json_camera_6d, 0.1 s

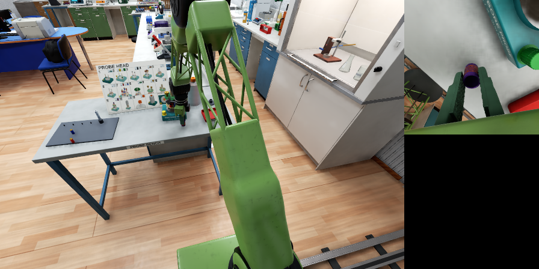R -112 -70 1013, 0 72 69, 16 -68 72, 24. Base. Camera 679, 0 -73 -69
{"arm": {"position": [-0.112, -0.070, 1.013], "rotation": [-0.988, -0.107, 0.112, 0.155, -0.681, 0.716], "gripper": 0.024}, "base": [0.000, 0.000, 0.000]}

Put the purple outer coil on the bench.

{"arm": {"position": [-0.112, -0.065, 1.017], "rotation": [-0.988, -0.107, 0.113, 0.156, -0.680, 0.716], "gripper": 0.020}, "base": [0.000, 0.000, 0.000]}
